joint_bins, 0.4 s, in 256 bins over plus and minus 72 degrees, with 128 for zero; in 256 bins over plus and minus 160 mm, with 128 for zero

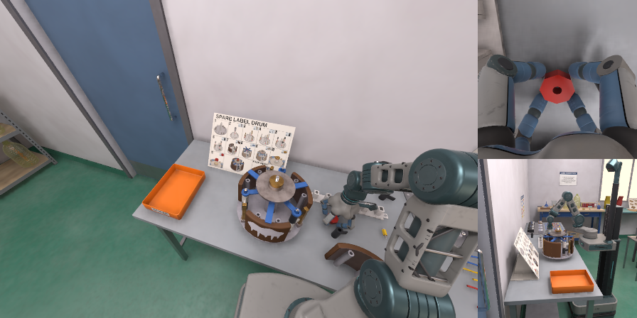R joints 50 -53 21 129 0 30 -135, 469 -110 17, 0 0 -100, -74 67 0, 50, tips 0 -35 156, 34 0 157, 0 34 157, -35 0 157. Torso joints 586. Base. Camera 18 186 740, 68 20 -71, 28 -96 0

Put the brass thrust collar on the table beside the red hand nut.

128 128 123 128 128 133 128 100 128 127 128 129 128 128 128 131 128 127 128 128 128 128 128 128
